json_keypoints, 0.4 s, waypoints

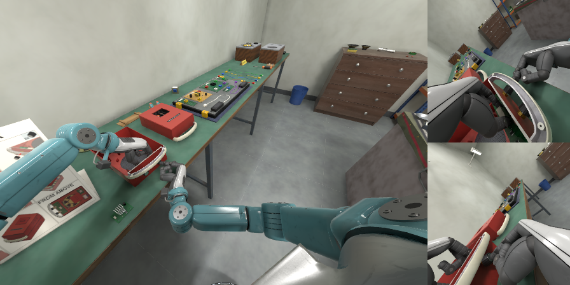R 591 -36 40, 88 47 0, 47 -88 -7, 0, tips 21 44 80, 18 44 123, 6 44 75. L 627 25 50, 3 0 -100, -38 92 -1, 9, tips 14 -31 123, 15 -64 124, 6 -45 62. Base. Head -29 43. Camera 181 -41 484, 64 -35 -68, -48 -88 0
{"right": {"points": [484.9, -92.6, 39.6, 586.0, -27.2, 40.6, 595.4, -44.8, 39.2], "thumb": [20.6, 43.5, 80.4], "index": [18.1, 44.3, 123.3], "middle": [5.7, 43.8, 74.6]}, "left": {"points": [623.7, 24.9, 169.9, 621.1, 38.5, 49.9, 632.3, 11.7, 50.1], "thumb": [14.5, -30.6, 123.3], "index": [15.1, -64.4, 124.3], "middle": [6.5, -44.7, 62.2]}, "base": [0.0, 0.0, 0.000], "head": [-0.499, 0.751]}

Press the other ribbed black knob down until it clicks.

{"right": {"points": [487.0, -88.8, 40.8, 587.1, -21.9, 41.3, 596.8, -39.3, 39.9], "thumb": [21.5, 44.6, 80.8], "index": [16.6, 49.4, 124.6], "middle": [5.7, 43.8, 74.5]}, "left": {"points": [618.3, 20.6, 148.0, 614.7, 30.4, 28.0, 622.0, 11.7, 27.9], "thumb": [21.5, -74.8, 99.0], "index": [24.3, -22.2, 99.4], "middle": [6.5, -44.8, 62.2]}, "base": [0.3, 0.2, 0.001]}
